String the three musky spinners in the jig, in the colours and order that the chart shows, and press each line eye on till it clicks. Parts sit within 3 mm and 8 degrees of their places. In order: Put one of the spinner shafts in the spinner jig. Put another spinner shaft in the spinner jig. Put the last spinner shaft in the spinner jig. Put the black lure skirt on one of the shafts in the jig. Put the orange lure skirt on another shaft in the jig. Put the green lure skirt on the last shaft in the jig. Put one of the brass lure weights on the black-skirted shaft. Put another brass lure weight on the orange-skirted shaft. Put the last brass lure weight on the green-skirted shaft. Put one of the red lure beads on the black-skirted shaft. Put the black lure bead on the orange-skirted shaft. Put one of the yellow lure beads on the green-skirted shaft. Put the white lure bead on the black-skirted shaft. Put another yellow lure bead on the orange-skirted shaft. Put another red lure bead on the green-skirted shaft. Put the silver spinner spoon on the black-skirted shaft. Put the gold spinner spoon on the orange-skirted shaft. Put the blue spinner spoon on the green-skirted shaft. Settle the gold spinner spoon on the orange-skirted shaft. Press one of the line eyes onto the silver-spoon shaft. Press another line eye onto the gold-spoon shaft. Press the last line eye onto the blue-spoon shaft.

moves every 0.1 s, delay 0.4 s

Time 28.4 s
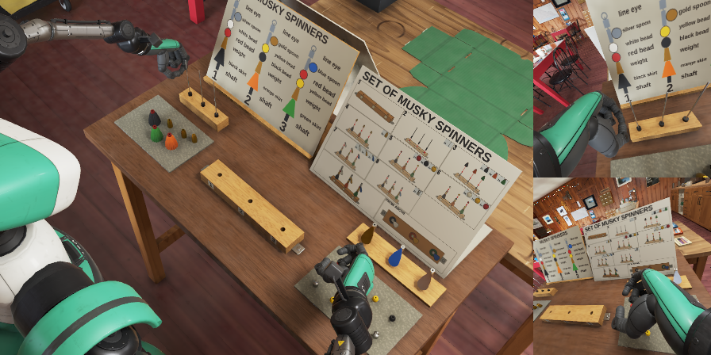C553 R532757393452558566581500558011t518528606i518565607m506543574r490540566l478539560e499706275 L445773541529594480443500418000t517460607i519448608m507456574r490460566l478461559e368690474

Lt500510501i498487500
Lt500509502
Lm500500502l500500501
Lt500502499
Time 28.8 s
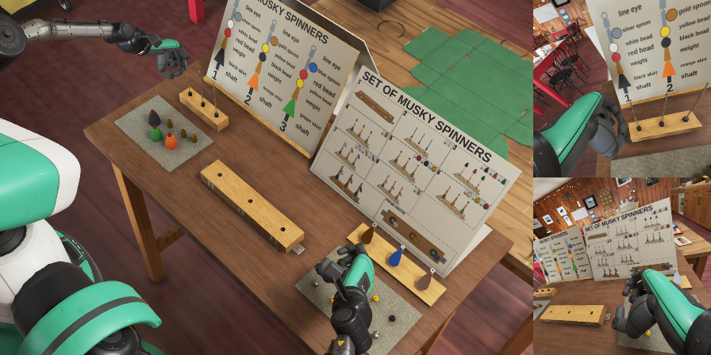C553 R532757393452558566581500558011t518528606i518565607m506543574r490540566l478539560e499706275 L445773541529594480443500418000t517461606i519448607m507456571r491460564l479461557e368690474

hold
hold
hold
hold
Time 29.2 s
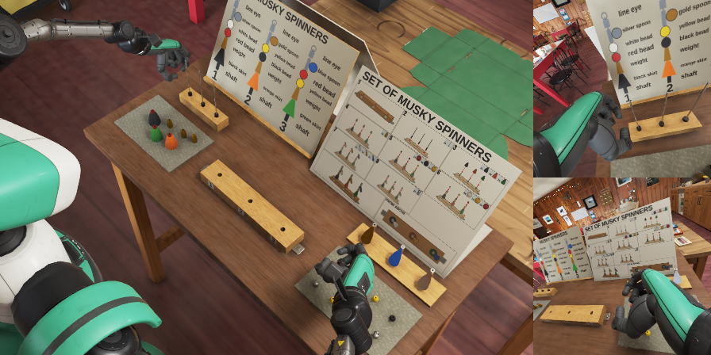C553 R532757393452558566581500558011t518528606i518565607m506543574r490540566l478539560e499706275 L445773541529594480443500418009t517470608i518436608m506456574r491460565l479461559e368690474

L500499501500501500500
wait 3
L497493501
L494486502
L488475502e484489498
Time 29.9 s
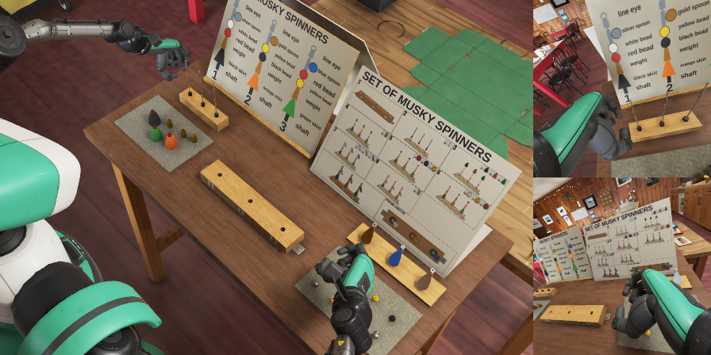C553 R532757393452558566581500558011t518528606i518565607m506543574r490540566l478539560e499706275 L445773541529594480443500418010t517471606i518436608m506456574r491460565l479461559e368690474

L482467500e474486496
L473463495e463482492
L467465488e458481489
L465470484
L467474484
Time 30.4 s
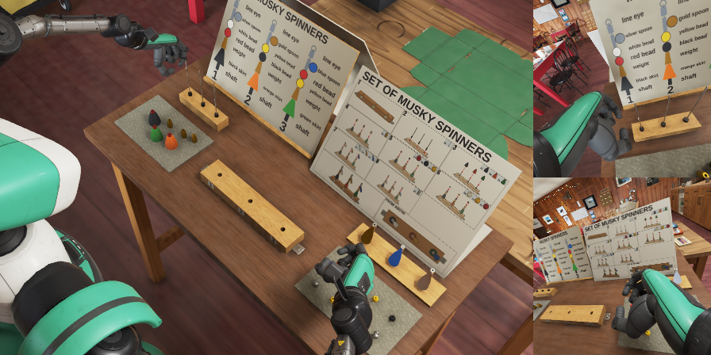C553 R532757393452558566581500558011t518528606i518565607m506543574r490540566l478539560e498706275 L443768542529594480443500418010t517471606i518436608m506456574r491460565l479461559e365688474

L475482487
L484489491
L493494496
hold
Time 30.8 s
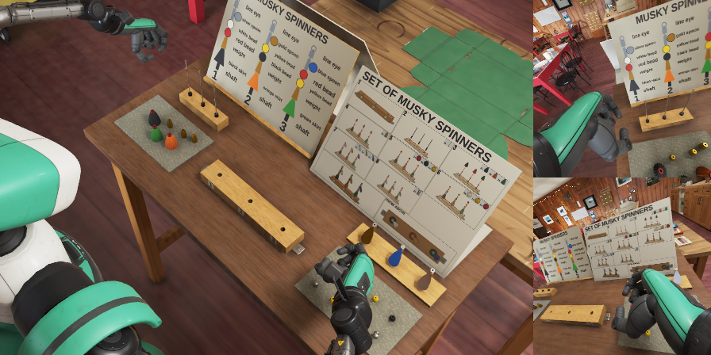C553 R532757393452558566581500558011t518528606i518565607m506543574r490540566l478539560e499706275 L430753539529594481443501418010t517471606i518436608m506456574r491460565l479461559e349680470

L500500500
hold
hold
L498498501
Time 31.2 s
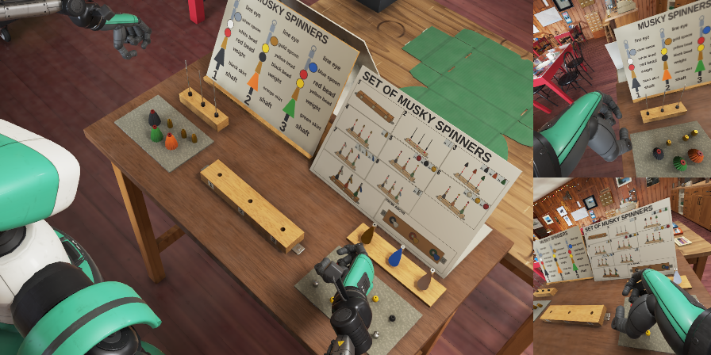C553 R532757393452558566581500558011t518528606i518565607m506543574r490540566l478539560e499706275 L423748535529594480443501418010t517471606i518436608m506456574r491460565l479461559e340678466

L493496503500499500500
L486494506501498500500
L479493509501497500500
L473492511501496499500
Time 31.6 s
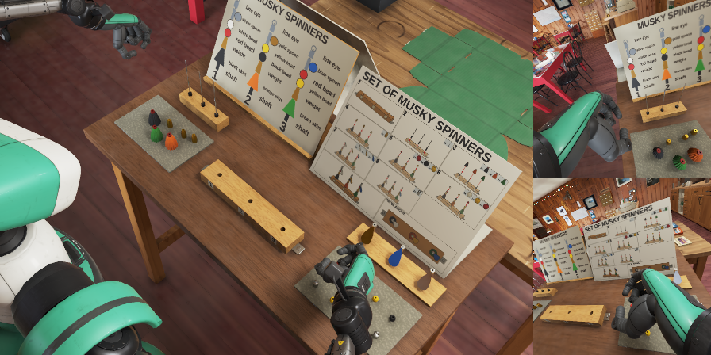C553 R532757393452558566581500558011t518528606i518565607m506543574r490540566l478539560e499706275 L423748535529594480443500418010t517471606i518436608m506456574r491460565l479461559e340678466

L468492512501496499500e478512492
L465494511501495499500e476517492
L464498510500495499500e476521491
L467502508500495499500e478526492
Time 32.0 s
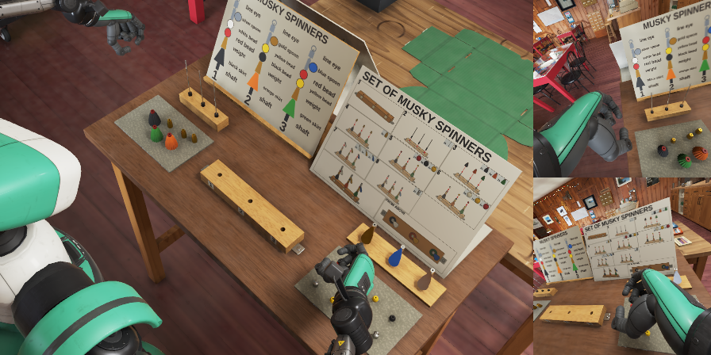C553 R532757393452558566581500558011t518528606i518565607m506543574r490540566l478539560e499706275 L418746537530594482445501417010t517471606i518436608m506456574r491460565l479461559e337679465

L472506506499496499500e481531493
L479511503498497499500e486534495
L487515501497498499500e493534498
L498517499497499499500e499538500
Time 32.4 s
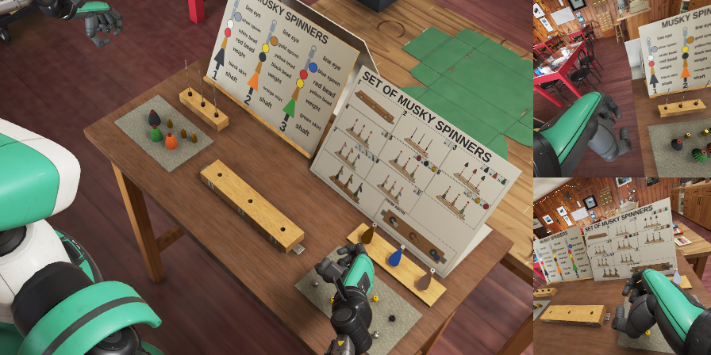C553 R532757393452558566581500558011t518528606i518565607m506543574r490540566l478539560e499706275 L404743542533593485451503413010t517471606i518436608m506456574r491460565l479461559e327685462

L509517498497501499500e506539504
L520515497497502499500e512536506
L529512496498503500500e517533507
L535508495499504500500e521528509
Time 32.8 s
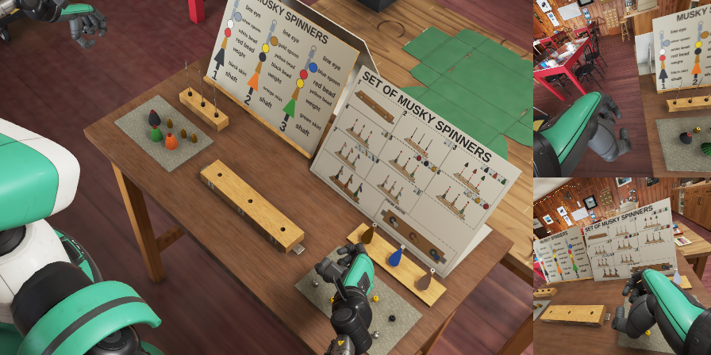C553 R532757393452558566581500558011t518528606i518565607m506543574r490540566l478539560e499706275 L395747545535592485455502411010t517471606i518436608m506456574r491460565l479461559e321698460

L539502495500505501500
L539498495501505501500
L538495495501505501500
L534493495502505501500
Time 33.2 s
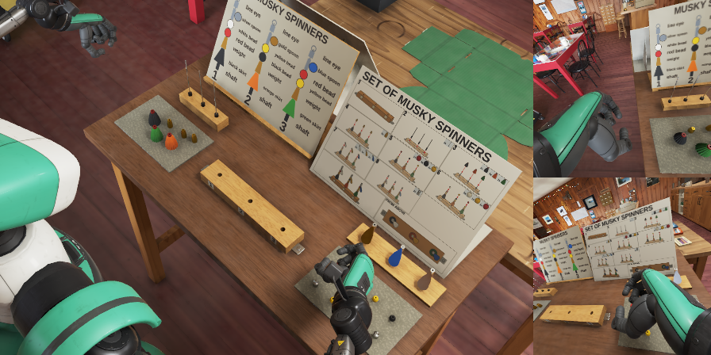C553 R532757393452558566581500558011t518528606i518565607m506543574r490540566l478539560e499706275 L401753543536591480454499411010t517471606i518436608m506456574r491460565l479461559e325714462

L530491495502504501500
L523492496502503501500
L515494497
L508496499
